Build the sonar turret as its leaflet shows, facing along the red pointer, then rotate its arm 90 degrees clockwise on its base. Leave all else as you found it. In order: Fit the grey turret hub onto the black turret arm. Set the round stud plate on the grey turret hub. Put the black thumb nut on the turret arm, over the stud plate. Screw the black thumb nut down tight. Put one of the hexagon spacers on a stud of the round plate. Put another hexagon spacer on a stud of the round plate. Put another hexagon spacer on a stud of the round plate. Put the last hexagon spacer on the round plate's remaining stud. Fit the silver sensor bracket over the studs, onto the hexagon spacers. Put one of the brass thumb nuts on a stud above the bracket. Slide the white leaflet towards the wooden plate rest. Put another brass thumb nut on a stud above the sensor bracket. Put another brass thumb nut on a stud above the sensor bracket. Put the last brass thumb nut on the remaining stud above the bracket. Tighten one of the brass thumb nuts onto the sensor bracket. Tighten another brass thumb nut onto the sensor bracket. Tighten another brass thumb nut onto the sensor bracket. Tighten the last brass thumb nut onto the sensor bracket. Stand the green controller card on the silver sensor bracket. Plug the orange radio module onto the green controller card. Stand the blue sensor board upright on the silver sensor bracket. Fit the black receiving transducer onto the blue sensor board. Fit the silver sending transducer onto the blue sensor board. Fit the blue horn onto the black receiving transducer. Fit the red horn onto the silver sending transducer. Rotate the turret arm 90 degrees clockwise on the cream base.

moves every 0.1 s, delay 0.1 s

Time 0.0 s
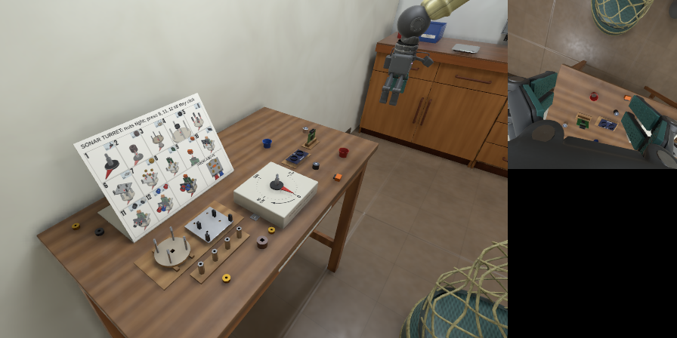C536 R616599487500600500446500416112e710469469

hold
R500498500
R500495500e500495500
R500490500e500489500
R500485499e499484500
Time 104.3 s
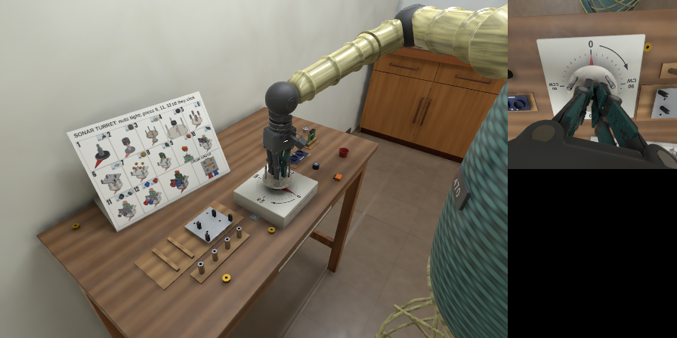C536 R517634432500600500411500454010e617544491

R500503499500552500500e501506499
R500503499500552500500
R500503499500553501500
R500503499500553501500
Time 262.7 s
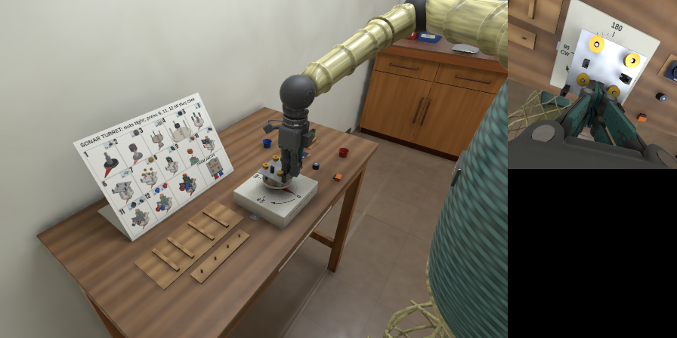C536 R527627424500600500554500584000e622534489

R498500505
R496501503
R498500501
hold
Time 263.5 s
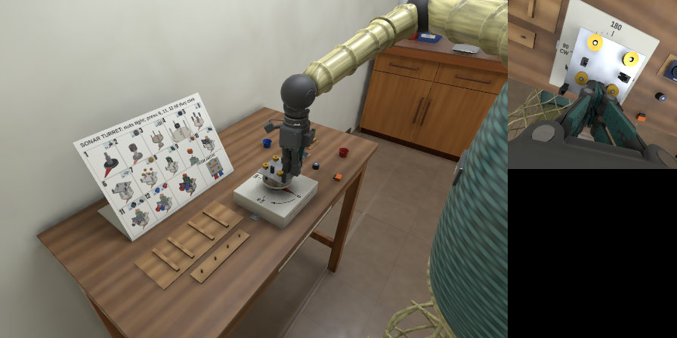C536 R526627425500600500554500584000e622534489

R500490499
R500481499500498500500
R498480498499486497500
R495484498499473493500
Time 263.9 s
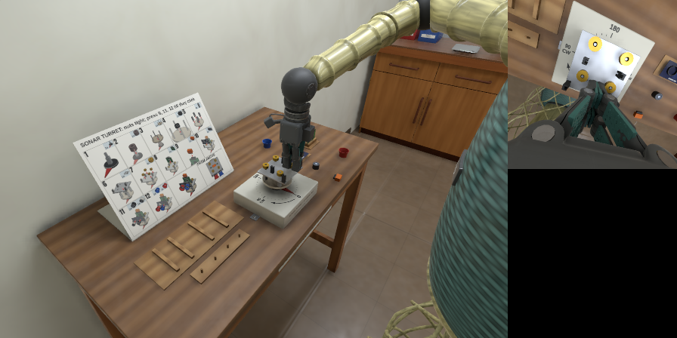C536 R527622425500600499551500586000e623532489

R492492499499462489500e471492498
R491498499498456488500
R492501498499458488500
R493500499501464490500
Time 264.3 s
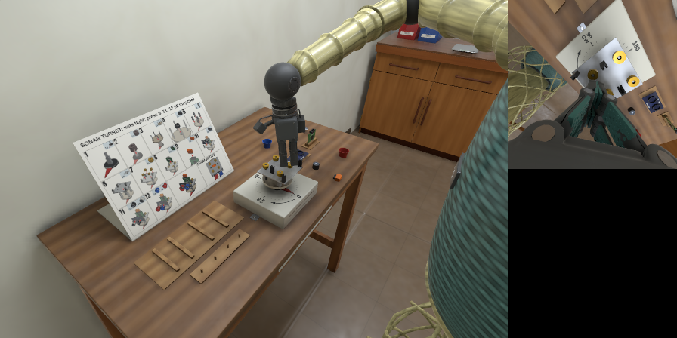C536 R524619425516599501496499600000e612528488

R495501499502473492500
R497501499501482495500e484499497
R499500500501491498500
hold
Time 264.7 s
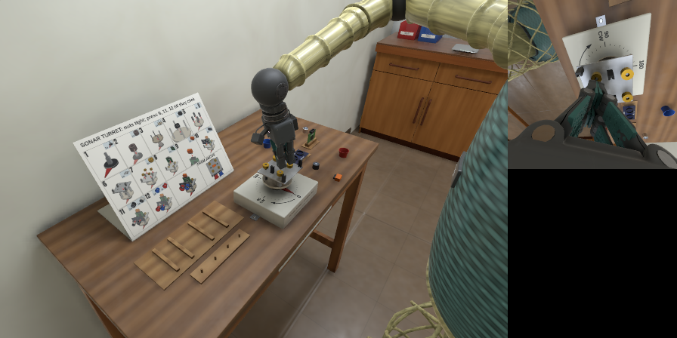C536 R522619425523597510460500592000e600525486

R500500500
hold
hold
hold
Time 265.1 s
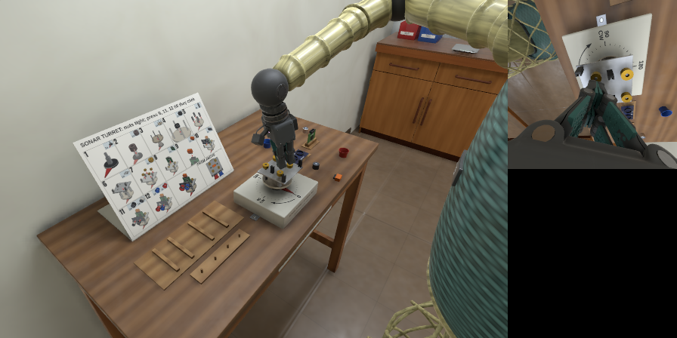C536 R522619425523597511460499592000e600525486

R500500500500500500526
hold
hold
hold
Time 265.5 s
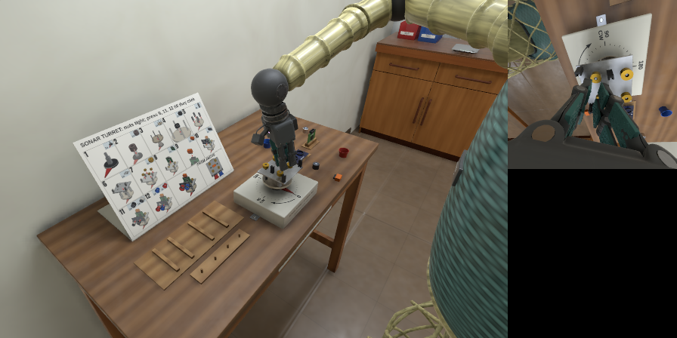C536 R522619425523597511460499592026e600525486

hold
hold
R500503499
R500508499
R500511499
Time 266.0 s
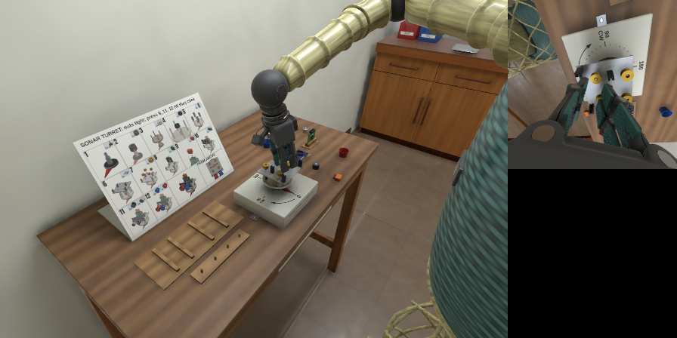C536 R522620425523597511460499592026e600525486

R500512499
R500509499
hold
R500501499
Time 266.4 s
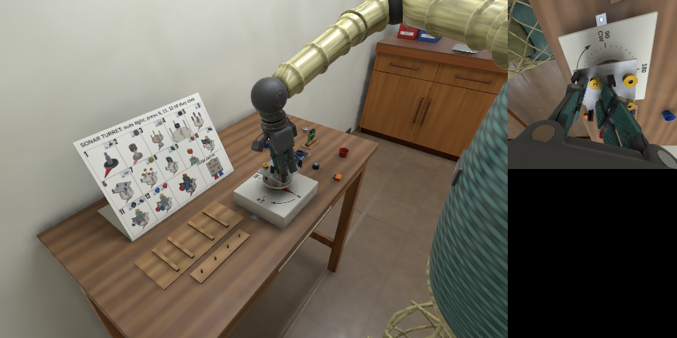C536 R522624425523597511460499592026e599527486

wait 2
R500501499500500499490
R500500499500500499490
R500500499500500500477
hold
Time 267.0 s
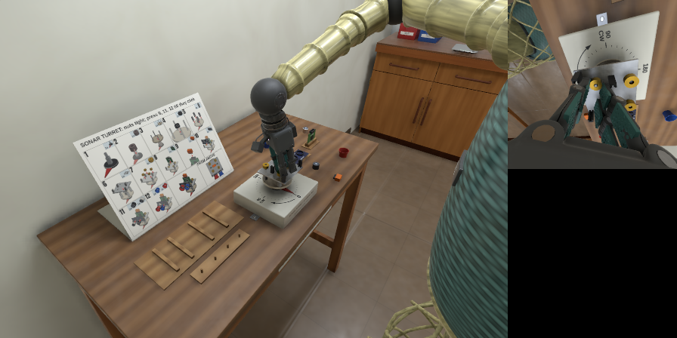C536 R522625425524596511460500592019e599528486

hold
hold
R500500499500503500500
R500500498500508500500
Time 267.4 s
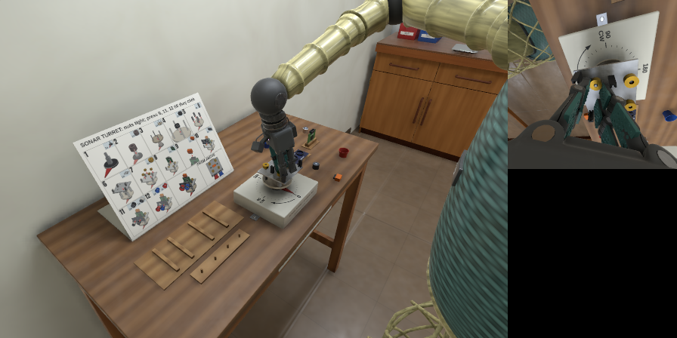C536 R522625425524597510462500592019e599528486

R500500498500511500500
R500500498500512500500
R500500498500513500500e504506501
R500500498500513500500
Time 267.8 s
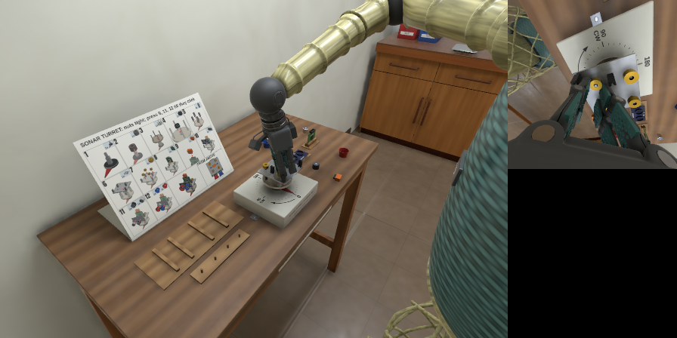C536 R522625424525597507476500597019e599528486

R500500498500511500500
R500500498500507500500
R499500498500505500500
R499500499500505500500
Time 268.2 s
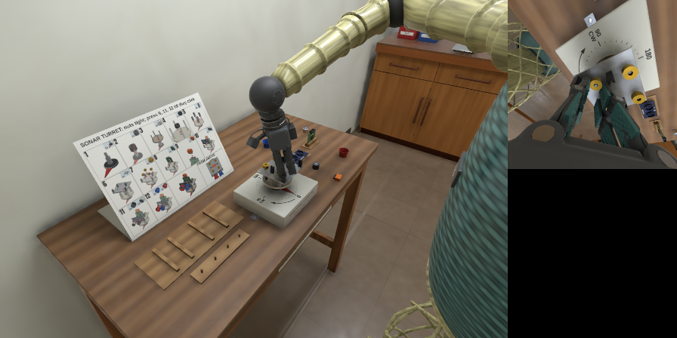C536 R522625424526597503489500599019e600529486

R500500499500505500500
R500500499500505500500
R500500499500504500500
R500500499500504500500
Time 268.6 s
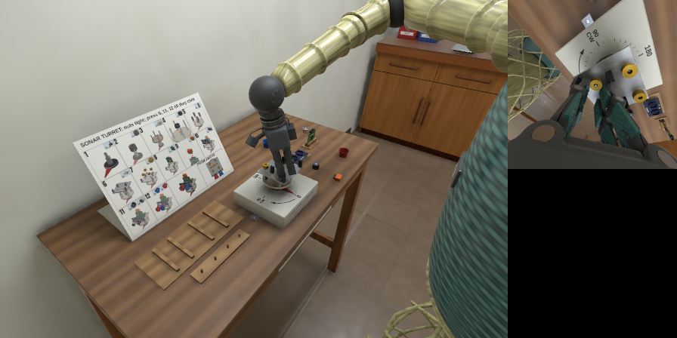C536 R522625423526597501495500600019e601530486

R500500498500505500500
R500500498500505500500
R500500498500505500500
R500500498500505500500
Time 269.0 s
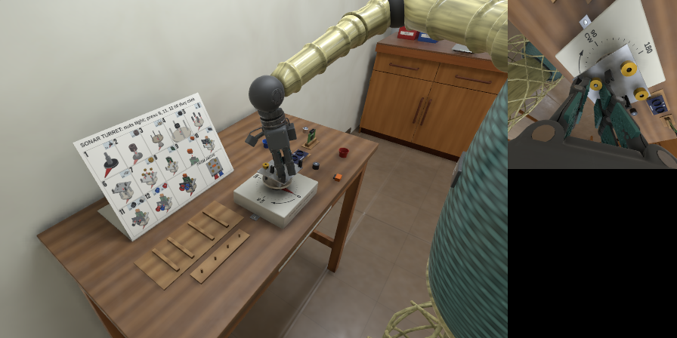C536 R522625423526597500501500600019e601530486

R500500498500505500500
R500500499500505500500
R500500499500505500500
R500500499500504500500
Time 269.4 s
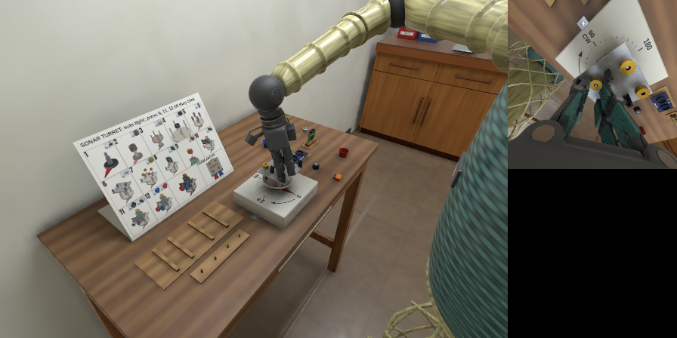C536 R522625423526597498508500600019e602530486

R500500499500504500500
R499500499500505500500
R499500498500507500500
R499500498500510500500
